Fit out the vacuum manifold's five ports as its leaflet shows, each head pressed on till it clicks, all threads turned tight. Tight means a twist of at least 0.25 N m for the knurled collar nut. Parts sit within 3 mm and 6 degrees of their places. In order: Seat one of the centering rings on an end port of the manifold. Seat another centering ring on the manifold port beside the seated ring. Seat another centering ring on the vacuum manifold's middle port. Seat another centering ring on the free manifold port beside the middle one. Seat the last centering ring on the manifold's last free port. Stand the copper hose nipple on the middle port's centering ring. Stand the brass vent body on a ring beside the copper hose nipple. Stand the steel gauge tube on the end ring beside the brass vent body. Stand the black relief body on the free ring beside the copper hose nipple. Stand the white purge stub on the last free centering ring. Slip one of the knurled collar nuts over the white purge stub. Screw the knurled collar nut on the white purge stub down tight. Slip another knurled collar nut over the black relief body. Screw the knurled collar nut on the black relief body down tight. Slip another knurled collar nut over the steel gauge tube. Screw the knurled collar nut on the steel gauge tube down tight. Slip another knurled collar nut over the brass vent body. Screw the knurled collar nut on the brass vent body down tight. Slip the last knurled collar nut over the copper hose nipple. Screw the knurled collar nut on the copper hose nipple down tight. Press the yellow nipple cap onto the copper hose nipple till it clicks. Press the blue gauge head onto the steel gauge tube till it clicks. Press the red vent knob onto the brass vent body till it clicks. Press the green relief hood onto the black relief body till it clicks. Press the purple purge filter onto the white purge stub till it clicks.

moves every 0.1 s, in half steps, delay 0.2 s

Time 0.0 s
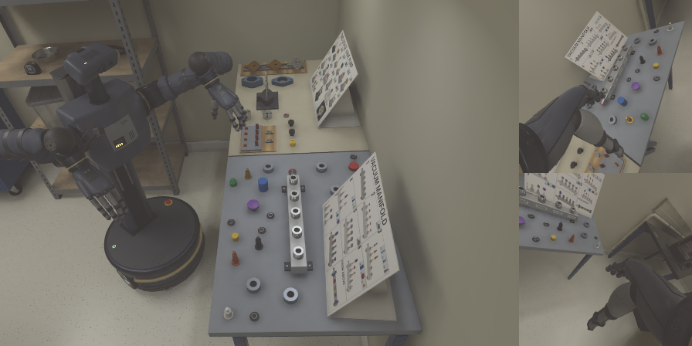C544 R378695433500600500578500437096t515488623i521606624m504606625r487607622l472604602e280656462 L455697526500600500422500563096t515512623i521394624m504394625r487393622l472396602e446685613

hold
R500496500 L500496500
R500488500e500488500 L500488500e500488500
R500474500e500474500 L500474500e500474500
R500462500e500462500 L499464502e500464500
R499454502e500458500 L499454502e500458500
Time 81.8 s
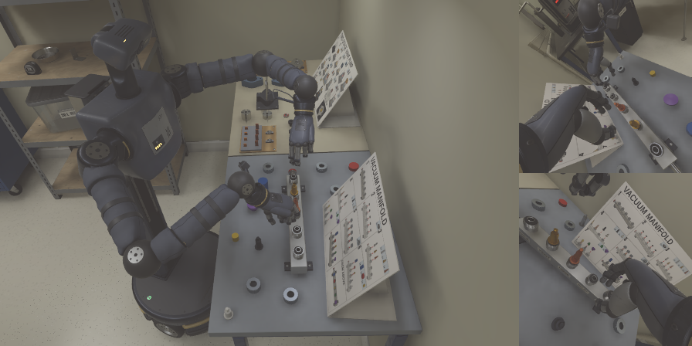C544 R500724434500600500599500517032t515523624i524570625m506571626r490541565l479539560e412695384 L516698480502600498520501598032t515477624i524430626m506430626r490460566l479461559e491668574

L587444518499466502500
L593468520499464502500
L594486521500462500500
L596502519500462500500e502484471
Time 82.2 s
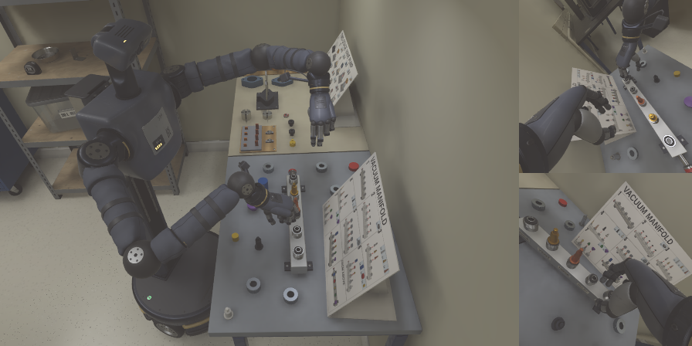C544 R500724434500600500599500517032t515523624i524570625m506571626r490541565l479539560e412695384 L532684483501600498497502600032t515477624i524430626m506430626r490460566l479461559e491659571

L596518519501462498500
L594532518501462498500
L587556518500466500500
L578576516500468500500
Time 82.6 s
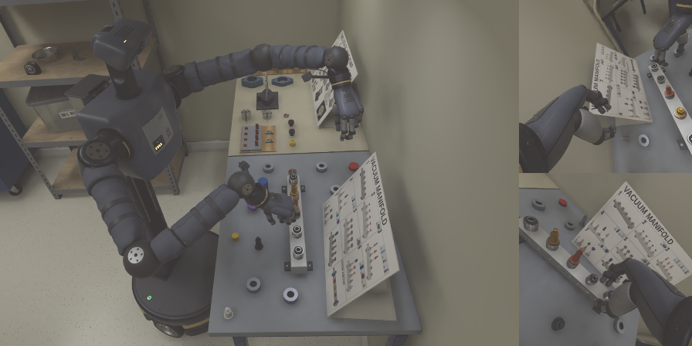C544 R500724434500600500599500517032t515523624i524570625m506571626r490541565l479539560e412695384 L553685488501600499468501595032t515477624i524430626m506430626r490460566l479461559e491657564

L562592511501474498500
L542602507501480498500
L528610506501482498500
L518612503501484498500e502548504
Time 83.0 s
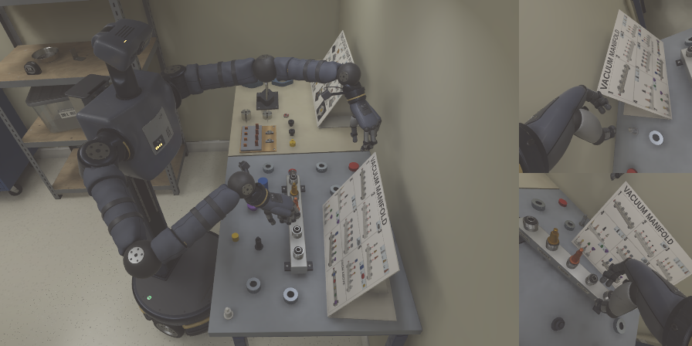C544 R500724434500600500599500517032t515523624i524570625m506571626r490541565l479539560e412695384 L568701491500600499449500586032t515477624i524430626m506430626r490460566l479461559e493663556

L510610503500486500500e502544501
L506606502500488500500
L503598500500488500500
L501582498501490498500
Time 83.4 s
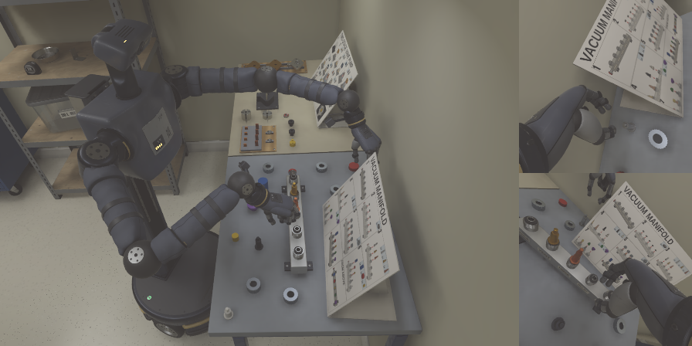C544 R500724434500600500599500517032t515523624i524570625m506571626r490541565l479539560e412695384 L572726492499600500439500579032t515477624i524430626m506430626r490460566l479461559e493674555

L500548500
hold
hold
hold
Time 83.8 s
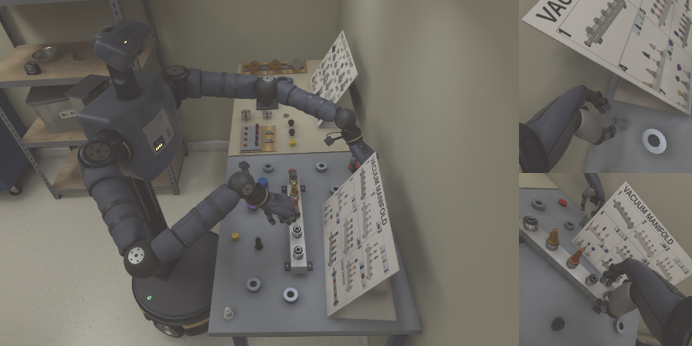C544 R500724434500600500599500517032t515523624i524570625m506571626r490541565l479539560e412695384 L572740492500600500435500576032t515477624i524430626m506430626r490460566l479461559e492682554

L502512501
L502526501
L500536500
L500538500
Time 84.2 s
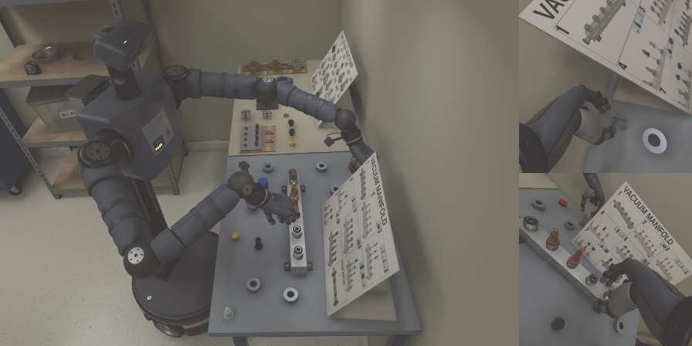C544 R500724434500600500599500517032t515523624i524570625m506571626r490541565l479539560e412695384 L572742492500600500435500576032t515477624i524430626m506430626r490460566l479461559e492683554

L499538502
L499530502498500499500
L498522499
L500514500
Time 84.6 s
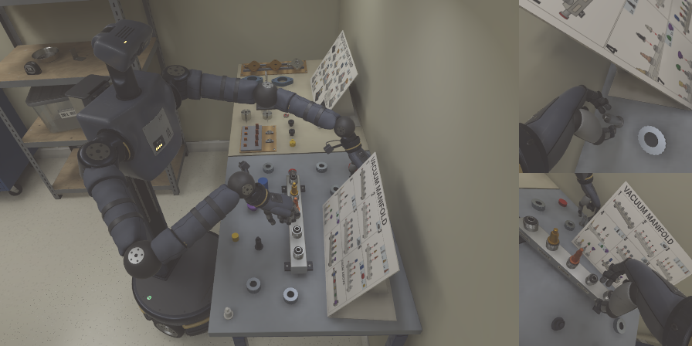C544 R500724434500600500599500517032t515523624i524570625m506571626r490541565l479539560e412695384 L572750492500600500435500576032t515477624i524430626m506430626r490460566l479461559e492687552

L500508500
hold
hold
hold
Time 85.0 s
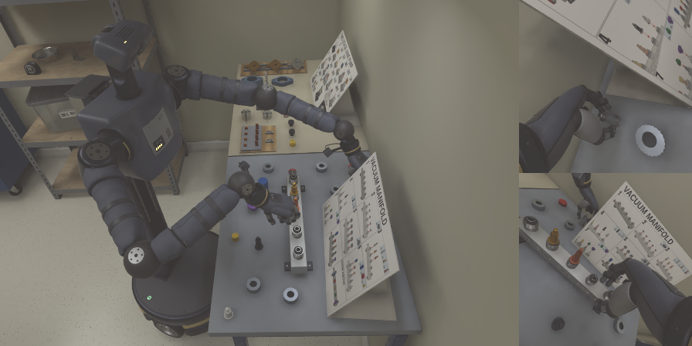C544 R500724434500600500599500517032t515523624i524570625m506571626r490541565l479539560e412695384 L572752492500600500435501576032t515477624i524430626m506430626r490460566l479461559e491689551

Lt500495500i500506500m500506500
L500500500
Lt500495500i500506500m500506500
Lt500496500i500507500m500506500
Lt500496500i500506500m500506500
Lt500496500i500507499m500506499
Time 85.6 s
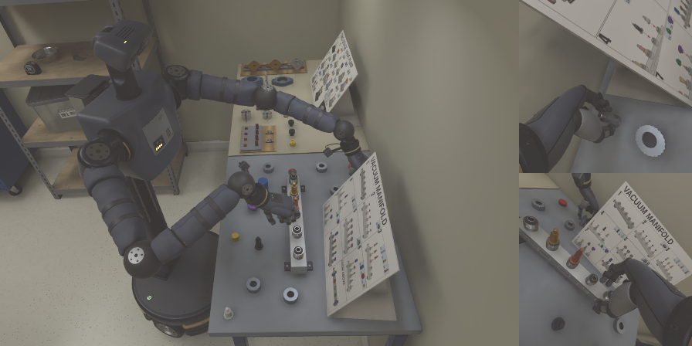C544 R500724434500600500599500517032t515523624i524570625m506571626r490541565l479539560e412695384 L572752492500600500435501576022t515472624i524435626m506435626r490460566l479461559e491689551

Lt500498500i500507499
Lt500496499i499503499
Lt501489497i498504499m500505498r500500498l500499498
Lt502482494i498506497m499507496r500500497l501500497
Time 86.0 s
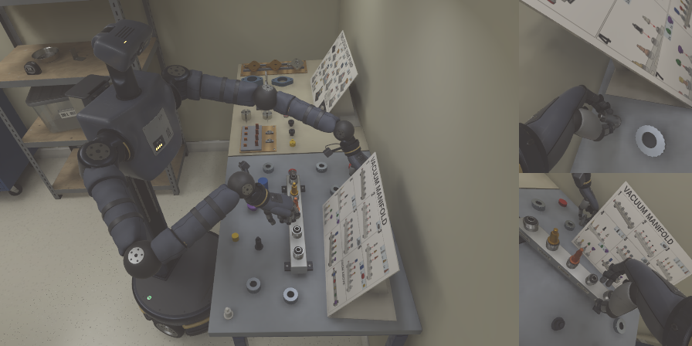C544 R500724434500600500599500517032t515523624i524570625m506571626r490541565l479539560e412695384 L572752492500600500435501576014t515470625i525442626m506441626r490460566l479461559e491689551

L499492502t502482494i498508497m499508496r500500497l501499497
L497476500t501482494i498510496m500509496r500500497l501499497
L486454502r500500497e507466538
L468436503r500500497l500500498
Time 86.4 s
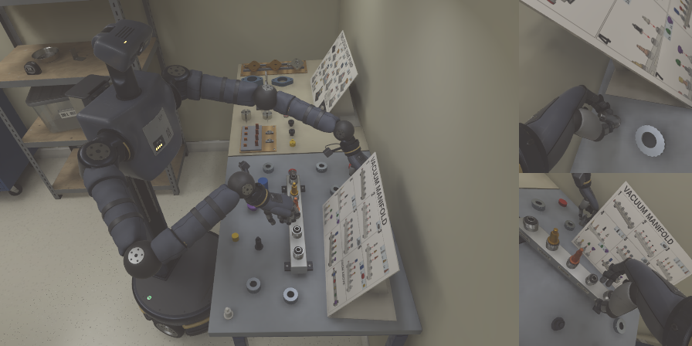C544 R500724434500600500599500517032t515523624i524570625m506571626r490541565l479539560e412695384 L572752492500600500435501576011t516468624i524442626m506441625r490460563l479461557e491689551

L448430509r500500497l500500498
L430434510
L419440512r500499498l500499498
L412448511e488454576
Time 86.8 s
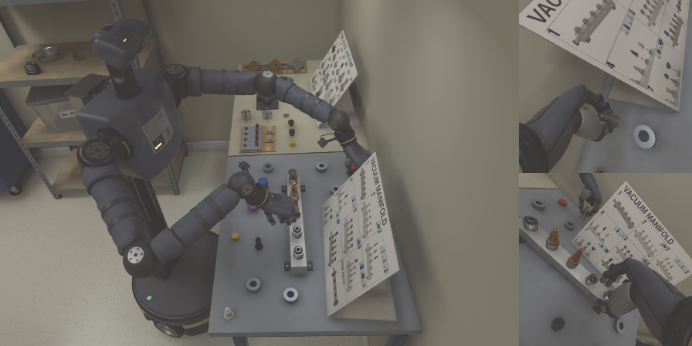C544 R500724434500600500599500517032t515523624i524570625m506571626r490541565l479539560e412695384 L566740492501600500435501576011t515468624i524442625m507441625r490460560l479460554e492681564

L409456512500500503500
L407462510i498509497r500499498l500499499
L404468511
L402474511
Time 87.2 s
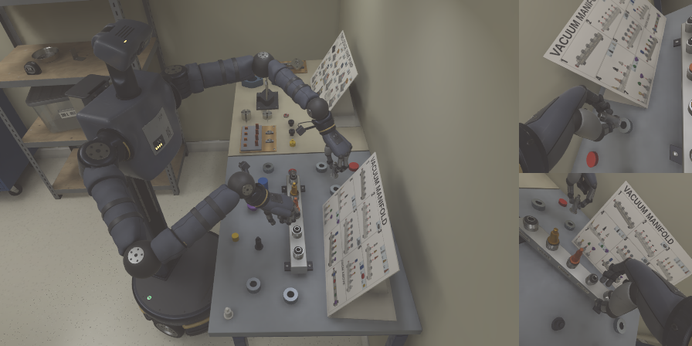C544 R500724434500600500599500517032t515523624i524570625m506571626r490541565l479539560e412695384 L547729495501600500434501576011t515468624i524442625m507441625r490459558l478459552e489671581

L403480512r499498499e480482543
L406488512
L421500508
L446514505
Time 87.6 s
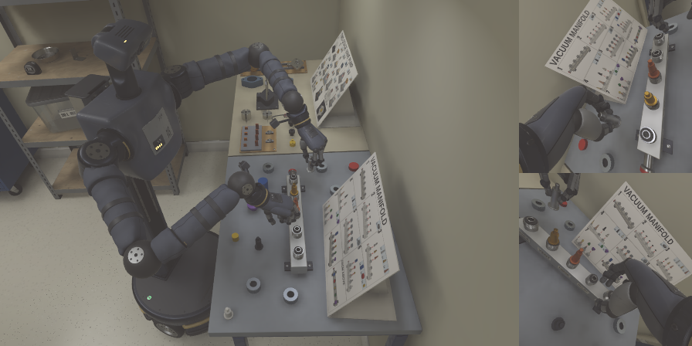C544 R500724434500600500599500517032t515523624i524570625m506571626r490541565l479539560e412695384 L526723498501600499434501575011t515468624i524442626m507441625r490458556l478458551e485667593

L470516503
L489510502
hold
hold
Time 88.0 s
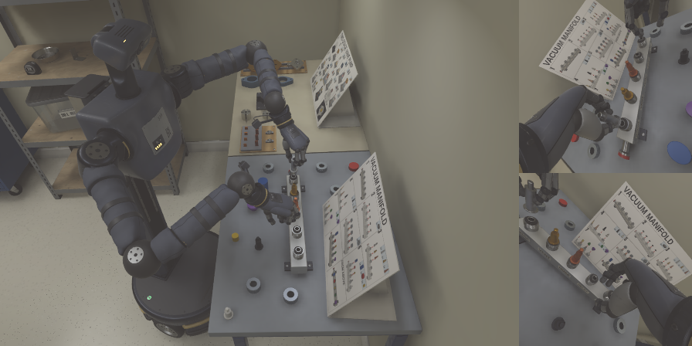C544 R500724434500600500599500517032t515523624i524570625m506571626r490541565l479539560e412695384 L513725499500600500434501575011t515468624i524442626m507441625r490457556l478458551e483668597

hold
L500510497498500499500
L500522497
L498528499497500498500
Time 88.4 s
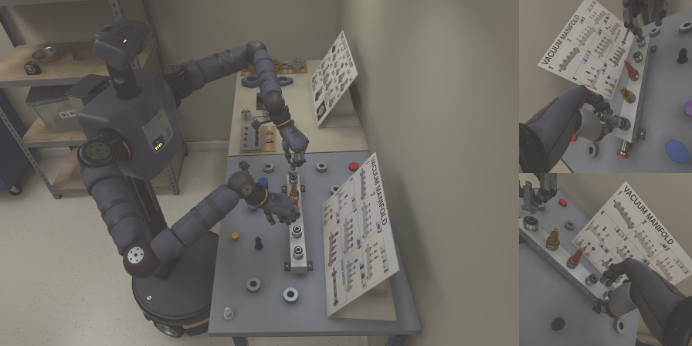C544 R500724434500600500599500517032t515523624i524570625m506571626r490541565l479539560e412695384 L513725499500600499434500576011t515468624i524442626m507441625r490457556l478458551e483668597

L500528500
L499522502
L499514502
L500506500498500499500
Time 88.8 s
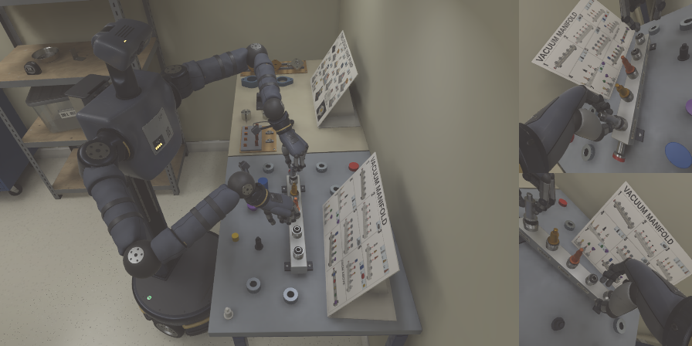C544 R500724434500600500599500517032t515523624i524570625m506571626r490541565l479539560e412695384 L513731499501600498434502576011t515468624i524442626m507441625r490457556l478458551e483671597

hold
hold
hold
R483504502 Lt502488497i499506498m499506498
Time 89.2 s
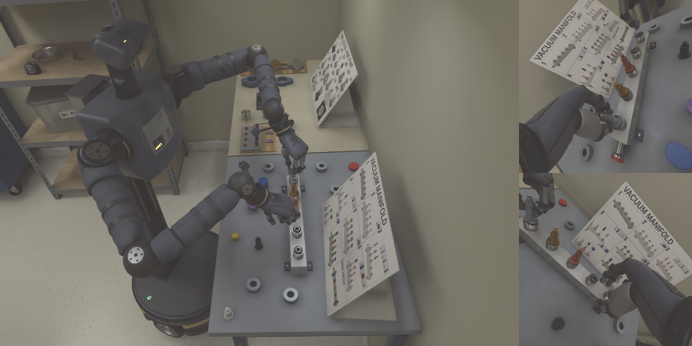C544 R500724434500600500599500517032t515523624i524570625m506571626r490541565l479539560e412695384 L513733499502600497435503576011t515468624i524442626m507441625r490457556l478458551e483672597

R464512505 Lt500497500i500501500m500501500
R447528508500498500500 Lt500501500i500499500m500499500
R436544509 L498498499t500502500i500498500m500498500
R437558508500498500500 Lt500503499i500497499m500497499
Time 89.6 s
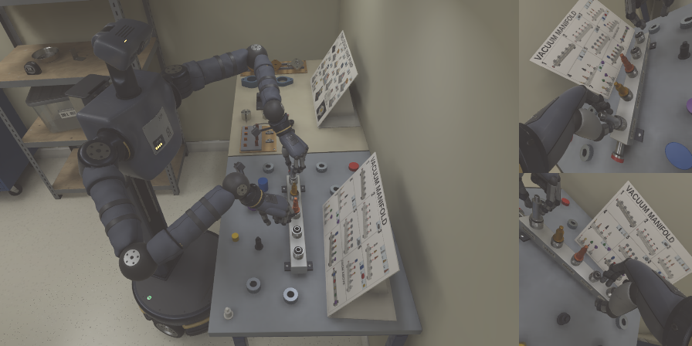C544 R495726435500600500599500517032t515523624i524570625m506571626r490541565l479539560e410696383 L513732499502600497435503576013t515469625i524441626m507441626r490457556l478458551e483672597

R444562508 L500494500t500505500i500493500m500493500r500501501l500500501
R462554507 L500478500t500508500i500490500m500490500r500502504l501502503
R479542504500498500500 L499456502502500501500t500505500m500493500r500501503l501503504e499474502
R492524501 L496436509t500502500r500501506l500501503e494466508
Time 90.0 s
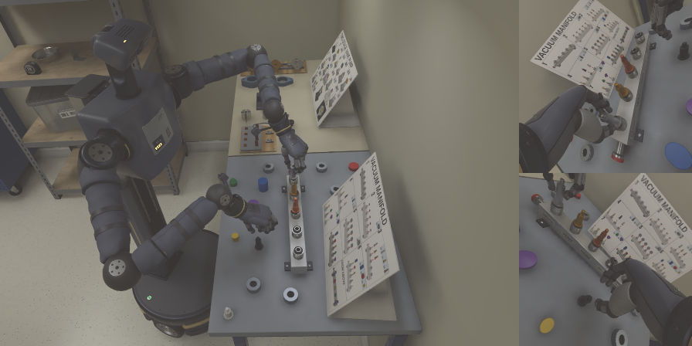C544 R482738437500600500598500518032t515523624i524570625m506571626r490541565l479539560e399701380 L513731499502600497434503575023t515473624i524436626m507435625r490458556l478458552e483672597

L488428523502500501500l500500502e484466525
L473452550502502501500l500500502
L462482574r500500502
L458508583502502501500r500500502l501500502
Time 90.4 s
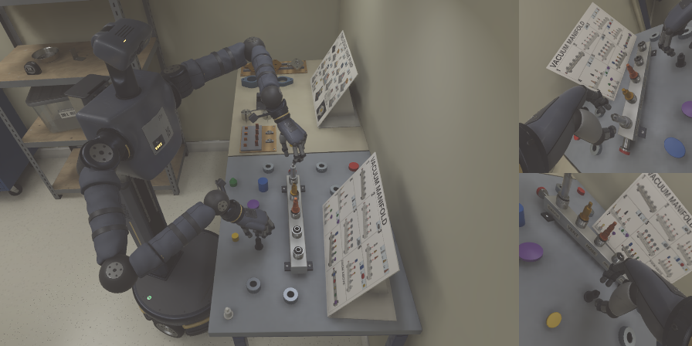C544 R480743437500600500598500519032t515523624i524570625m506571626r490541565l479539560e395703379 L511718502501600498435502576032t515477624i524430626m507430625r490459563l478460556e481666600

L459522574r500500502
L470532553503502502500l501500502
L483532530r500501501
L492522511
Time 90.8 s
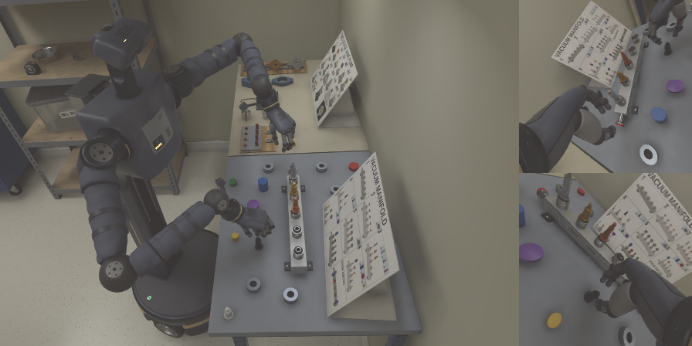C544 R480743437500600500598500519032t515523624i524570625m506571626r490541565l479539560e396703379 L502720519501600499435502576032t515477624i524430626m507430625r490459565l479461558e469668615

Ll500500501
L500500500
hold
R500502500
R500516500
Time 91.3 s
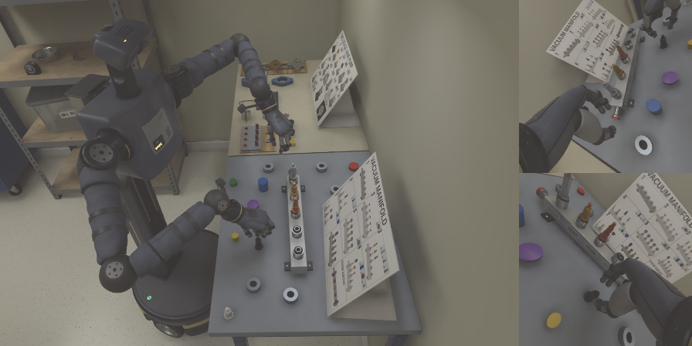C544 R480743437500600500598500519032t515523624i524570625m506571626r490541565l479539560e396703379 L501724522500600500436500577032t515477624i524430626m507430625r490460566l478461559e466669619

R499534502
R499542502
R498542499 L500500500
R498534499
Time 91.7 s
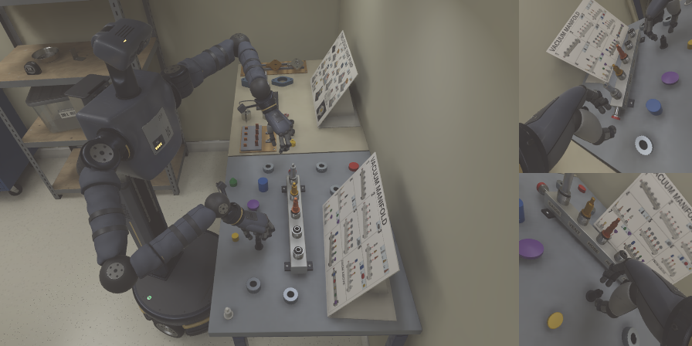C544 R480748437500600500598500519032t515523624i524570625m506571626r490541565l479539560e395704380 L501724521500600500436500577032t515477624i524430626m507430625r490460566l478461560e466669618

R500524500502500501500
hold
R500502500
hold
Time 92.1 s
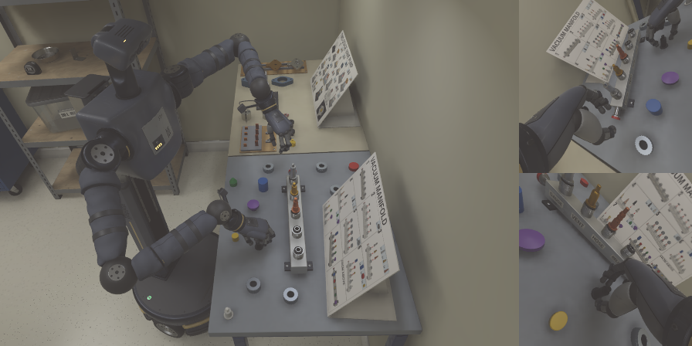C544 R480754437500600500598500519032t515523624i524570625m506571626r490541565l479539560e394707381 L501724521500600500436500577032t515477624i524430626m507430625r490460566l478461560e466669618

hold
Rt500505500i500496500m500494499
hold
Rt500505500m500494500
Rt500504500i500496500m500495500
Rt500504500m500495500
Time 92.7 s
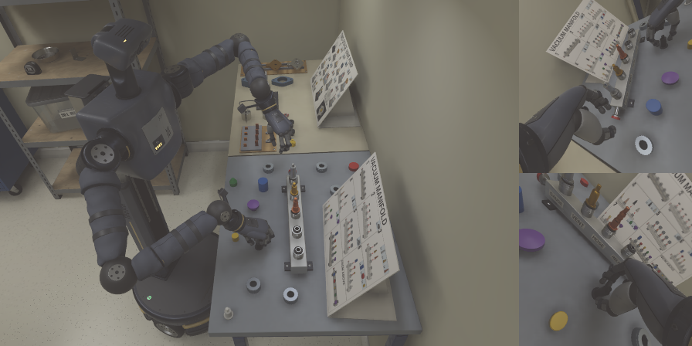C544 R480754437500600500598500519024t515527624i524567625m506565625r490541565l479539560e394707381 L501724521500600500436500577032t515477624i524430626m507430625r490460566l478461560e466669618

Rt500504500i500496500m500495500
Rt500504500i500496500m500495500
Rt500499500m500500499
Ri500496500m500501499
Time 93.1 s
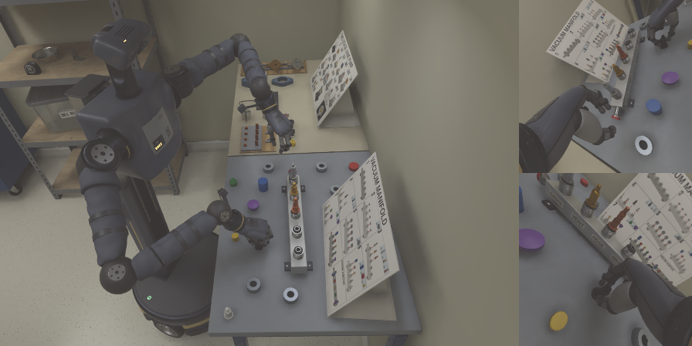C544 R480754437500600500598500519016t515531625i524563625m506561626r490541565l479539560e394707381 L501724521500600500436500577032t515477624i524430626m507430625r490460566l478461560e466669618

Ri500496500
Ri500496500
Rt500502499i499500500
Rt500508498i499499499m500497499l500500499
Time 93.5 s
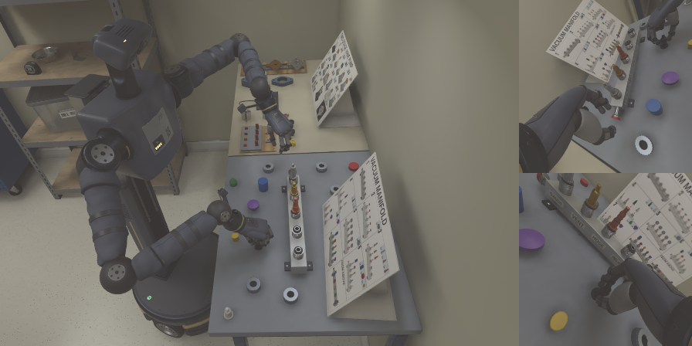C544 R480754437500600500598500519016t515529625i524559625m507561625r490541565l479539560e394707381 L501724521500600500436500577032t515477624i524430626m507430625r490460566l478461560e466669618

Rt501510498i499498499r500500497l500500497
R500492500i499496499m500496499l501500497
R500478500t501509497i499495498m499495498r500500497
R507456500t501510497i499494498m499494497r500500497l501501497e512480494
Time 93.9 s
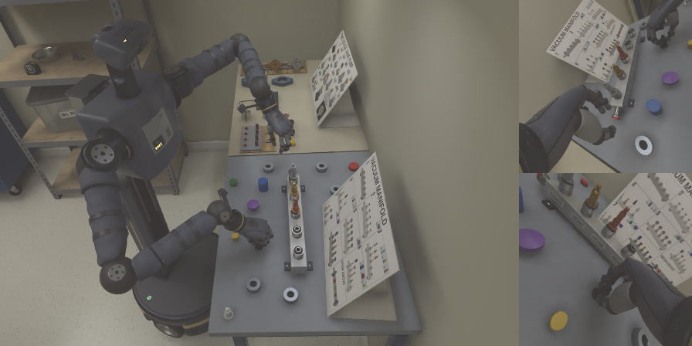C544 R480754437500600500598500519013t515532624i524559625m507561625r490541564l479539558e394707381 L501724521500600500436500577032t515477624i524430626m507430625r490460566l478461560e466669618

R520436500e526470495
R536426502t501511497r500500497l500500498
R552424504m500495498r500500497l500500498
R564428505
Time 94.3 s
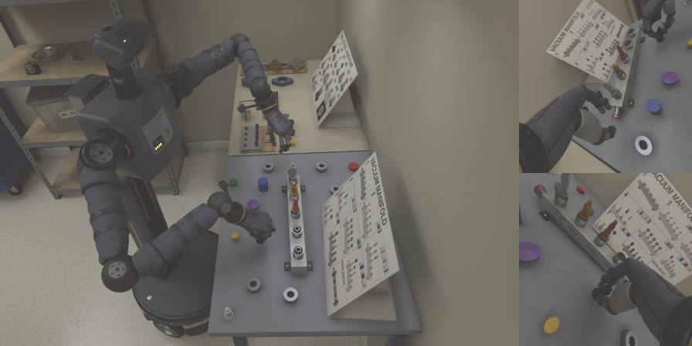C544 R483743437500600500598500519012t515532624i524558625m506560625r490541560l479540555e397703380 L501724521500600500436500577032t515477624i524430626m507430625r490460566l478461560e466669618

R574438505
R581450506t500511497r499501498l500501498
R584462505
R570482503t500512497i499494498m500494498
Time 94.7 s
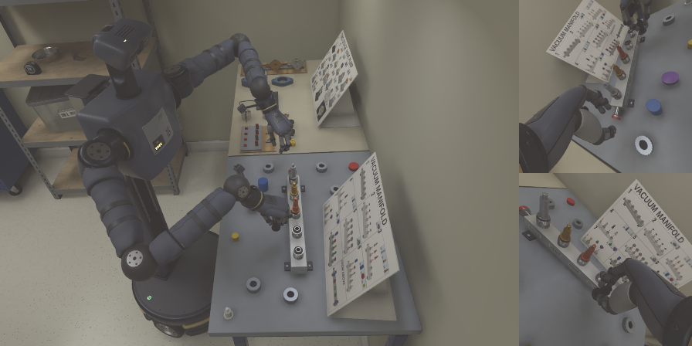C544 R498729438499600501598501519012t515532624i524558625m506560625r490541558l479540553e410698384 L501724521500600500436500577032t515477624i524430626m507430625r490460566l478461560e466669618

R550502503500500497500t501513496i499493498r500502499l500501499
R527510500t501515495m500492497
R510506500t502516495i498493497
R500502500
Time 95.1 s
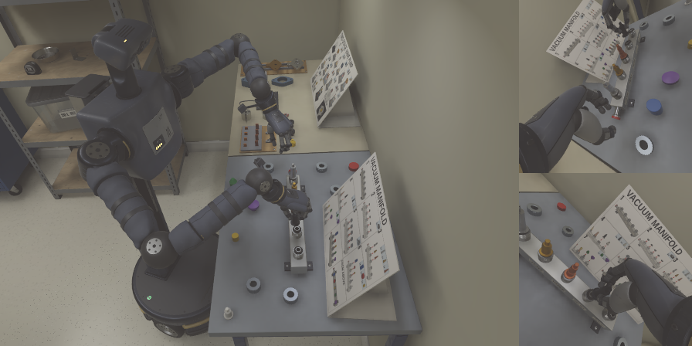C544 R512726439500600500598500519012t515533624i524558625m506561625r490542556l478541551e421696391 L501724522500600500436500577032t515477624i524430626m507430625r490460566l478461560e466669618

Rt502515495
hold
R499506502
R499518502500500497500
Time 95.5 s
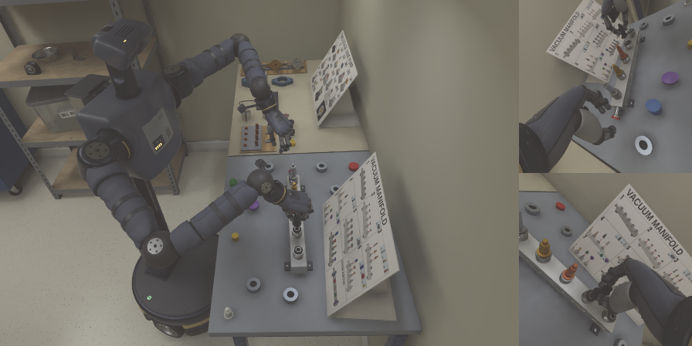C544 R512726439500600500598500519011t515533624i523558625m506561625r490543556l478541551e422696392 L501724521500600500436500577032t515477624i524430626m507430625r490460566l478461560e466669618

R499528502
R497530500498500496500
R499524502e492506497
R500518500
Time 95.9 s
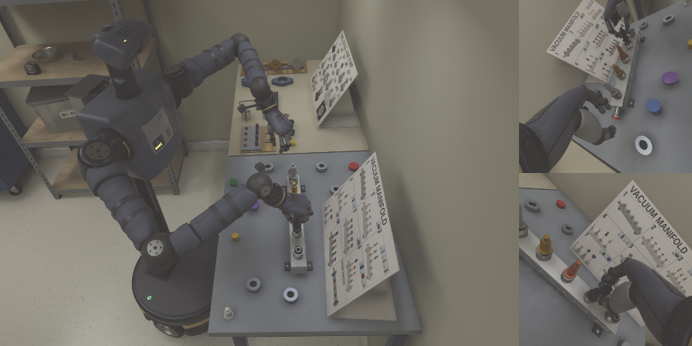C544 R512731439502600500598498519011t515533624i523558625m506561625r490543556l478541551e421698392 L501724521500600500436500577032t515477624i524430626m507430625r490460566l478461560e466669618

R501510498
R498506499
hold
hold
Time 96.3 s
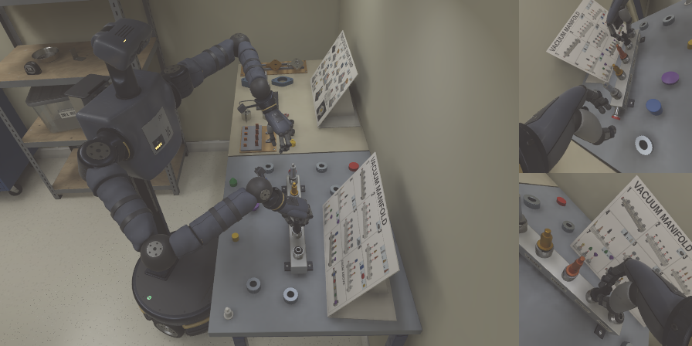C544 R512734439503600499598497519011t515533624i523558625m506561625r490543556l478541551e420699392 L501724521500600500436500577032t515477624i524430626m507430625r490460566l478461560e466669618

Rt501511497i499494498m499493497
Rt500504499i500498499m500498499
Rt500499500i500501500m500501500
Rt500498500i500502500m501502500
Rt500497500i500503500m500503500
Rt500496500i500504500m500504500
Rt500493500i500509500m500507500r500498504l500500503
Rr500499504l500499503
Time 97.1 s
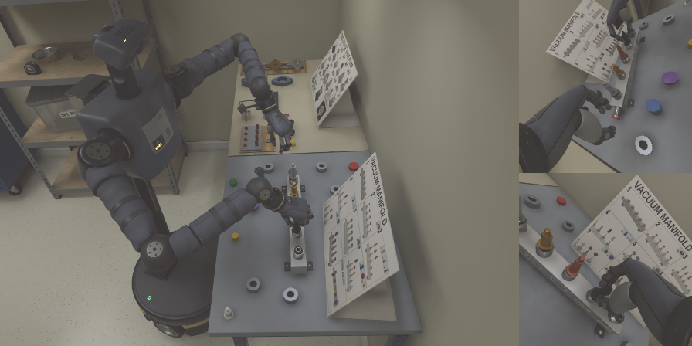C544 R512734439503600499598497519018t514530624i523561625m506564625r490543556l478541551e420699391 L501724521500600500436500577032t515477624i524430626m507430625r490460566l478461560e466669618

Rr500498507l501498506
Rt501499500i500503501l500499504
Rr500500503
Rr500500502l500500502
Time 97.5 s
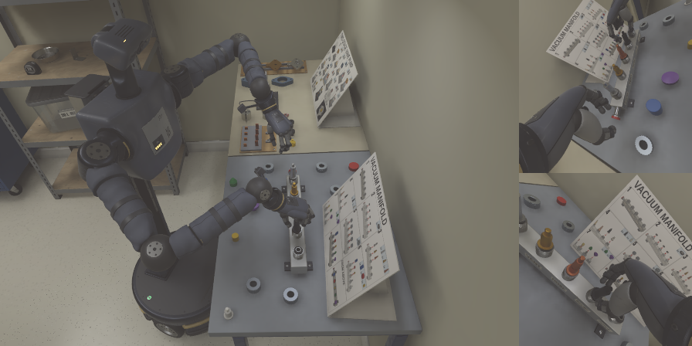C544 R512734439503600499598497519031t514524624i523569625m507570625r490541562l478540556e420699391 L501724521500600500436500577032t515477624i524430626m507430625r490460566l478461560e466669618

Rr500500502
hold
R500494500r500500501l501500501
R500476500r500500501
R497454498
R485442486
